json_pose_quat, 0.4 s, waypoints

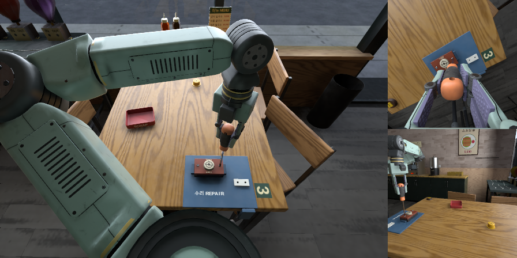R 541 -91 203, 0 0 -100, -51 -86 0, 31. Base. Head 0 50. Camera 233 0 597, 64 0 -77, 0 -100 0
{"arm": {"position": [0.541, -0.091, 0.203], "rotation": [0.001, 0.965, -0.264, 0.000], "gripper": 0.031}, "base": [0.000, 0.000, 0.000], "head": [0.001, 0.872]}

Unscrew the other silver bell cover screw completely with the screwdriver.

{"arm": {"position": [0.541, -0.088, 0.202], "rotation": [0.001, 0.984, 0.176, 0.000], "gripper": 0.022}, "head": [-0.008, 0.868]}
